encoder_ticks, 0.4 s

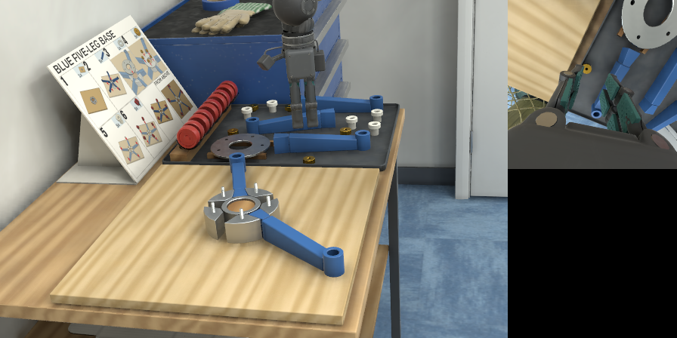R joints 128 57 36 115 -79 -64 -142, 651 -360 114, -1 0 -100, 13 -99 0, 40. Torso joints 622. Base. Camera 481 1058 657, 18 -89 -42, -98 -15 -10
3504,2696,2458,3356,1146,1320,437,40,622,0,0,2048

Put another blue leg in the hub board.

3494,2752,2429,3324,1122,1327,428,40,623,0,0,2048
